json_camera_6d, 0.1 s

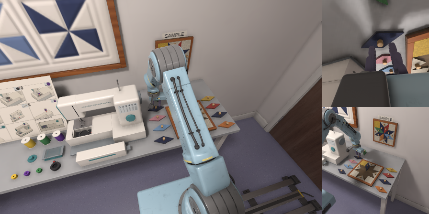R -41 -15 922, 0 67 74, 99 -7 7, 27. Camera 717, 0 -67 -74
{"arm": {"position": [-0.041, -0.015, 0.922], "rotation": [-0.104, -0.739, 0.666, 0.995, -0.075, 0.072], "gripper": 0.027}}

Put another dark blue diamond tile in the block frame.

{"arm": {"position": [-0.041, -0.008, 0.928], "rotation": [-0.103, -0.739, 0.666, 0.995, -0.074, 0.072], "gripper": 0.027}}
